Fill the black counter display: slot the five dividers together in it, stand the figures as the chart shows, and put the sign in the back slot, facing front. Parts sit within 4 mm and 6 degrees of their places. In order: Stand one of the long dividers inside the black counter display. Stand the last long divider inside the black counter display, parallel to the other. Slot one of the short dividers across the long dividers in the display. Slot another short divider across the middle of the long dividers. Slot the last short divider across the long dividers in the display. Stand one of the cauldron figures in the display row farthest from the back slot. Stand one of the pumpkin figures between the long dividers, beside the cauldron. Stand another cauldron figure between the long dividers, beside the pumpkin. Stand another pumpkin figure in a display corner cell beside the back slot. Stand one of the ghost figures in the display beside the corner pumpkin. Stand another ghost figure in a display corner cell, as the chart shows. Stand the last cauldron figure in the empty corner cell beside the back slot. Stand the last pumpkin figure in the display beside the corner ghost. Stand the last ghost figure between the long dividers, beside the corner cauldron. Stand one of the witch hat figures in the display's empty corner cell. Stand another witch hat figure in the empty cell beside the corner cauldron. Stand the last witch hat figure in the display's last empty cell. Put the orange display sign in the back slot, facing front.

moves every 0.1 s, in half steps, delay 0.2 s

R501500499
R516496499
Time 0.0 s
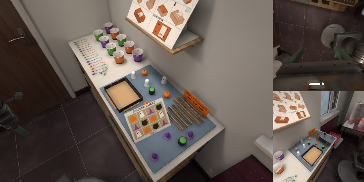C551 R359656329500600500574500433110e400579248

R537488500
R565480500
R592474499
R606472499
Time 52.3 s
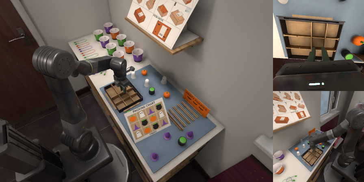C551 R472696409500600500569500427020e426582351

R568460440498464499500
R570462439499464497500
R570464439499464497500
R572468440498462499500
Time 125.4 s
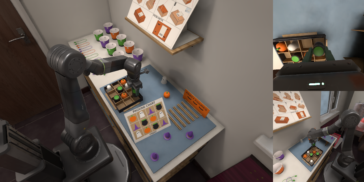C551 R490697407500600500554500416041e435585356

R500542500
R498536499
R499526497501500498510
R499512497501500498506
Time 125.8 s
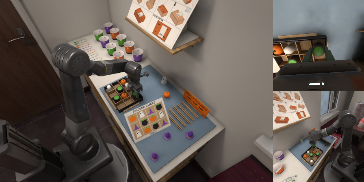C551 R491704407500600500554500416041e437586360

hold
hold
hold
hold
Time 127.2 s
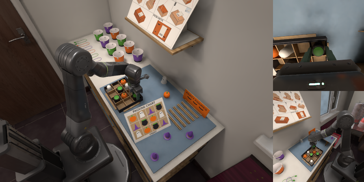C551 R491708407500600500554500416047e439587361

R503462499
R525456501
R552462502500500500483
R581474508
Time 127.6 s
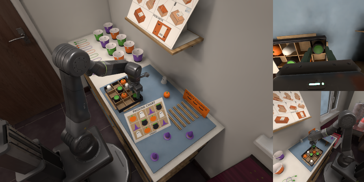C551 R492703407500600500554500416047e437586359

R601484510
R610490511
R611492509
R611492509
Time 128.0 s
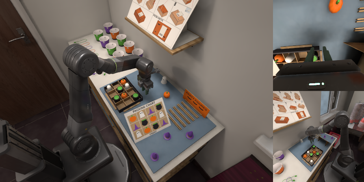C551 R510698409500600500554500416030e445589362

R608492510
R602496508
R591502507
R561508506
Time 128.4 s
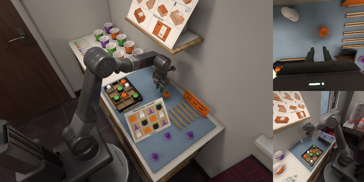C551 R534696411500600500554500416030e459597368

R533512503
R512508500
hold
hold
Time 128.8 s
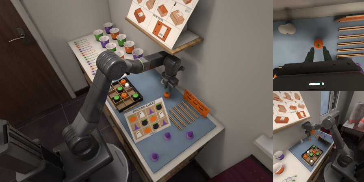C551 R546699412500600500554500416030e469605372

R498498499
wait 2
R498506499
R497516498
R496528500
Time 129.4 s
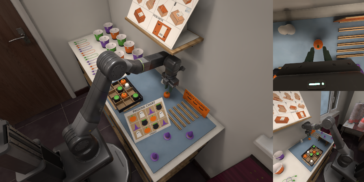C551 R546699412500600500554500416030e470605372

R496532500
R497526498
R498514499
R498506499
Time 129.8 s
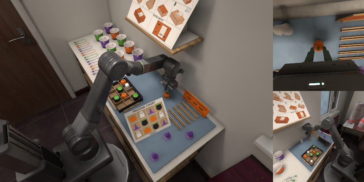C551 R545705412500600500554500416030e471607373

hold
hold
R498498499500500500477
hold
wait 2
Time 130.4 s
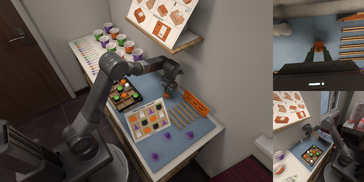C551 R545706412500600500554500416030e471607373

hold
hold
R499498497
R499498497500500500497
hold
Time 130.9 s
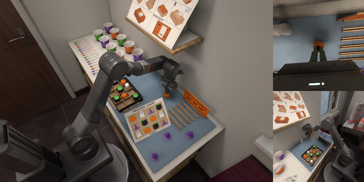C551 R545706412500600500554500416007e471607373

hold
R494484499
R482468499
R451458501
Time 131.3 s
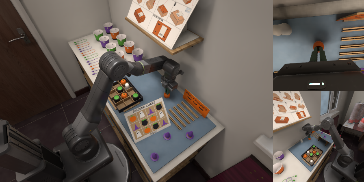C551 R545706412500600500554500416007e471607373

R417460503
R397464505
R391470504
R390474503
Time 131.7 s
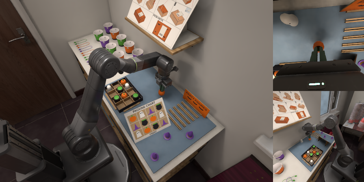C551 R533698413500600500554500416007e463600370

R390474503
R391474501
R389476500
R388480502
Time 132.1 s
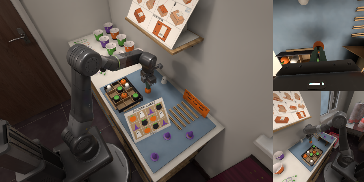C551 R509693414501600500554500416007e447591364

R388484502
R388488502
R388494502
R387500503
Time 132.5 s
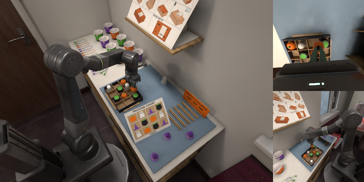C551 R485689414501600500554500416007e432584356

R390506503
R399512503
R410518503
R438522503
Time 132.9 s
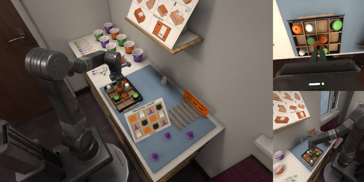C551 R461690415501600500554500416007e422581349

R469522501
R490514501
hold
hold
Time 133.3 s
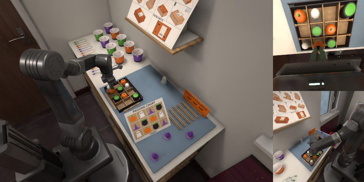C551 R450694416501600500554500416007e419581348

hold
hold
R499512497
R499526497
R501538498
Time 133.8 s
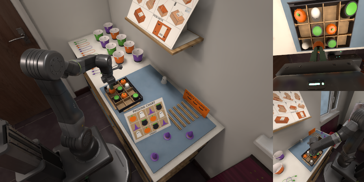C551 R450695416500600500554500416007e419581348

R500542500
R500536500
R501526498500500500511
R501512498
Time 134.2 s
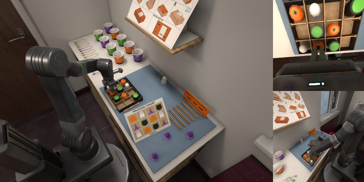C551 R450703416500600500554500416007e420582353

hold
hold
R501500498
hold
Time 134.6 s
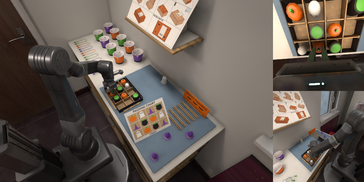C551 R450705416500600500554500416018e421583356

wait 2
R500480500
R503462502500502500500
R522458513502506501500
R545464526500508500526
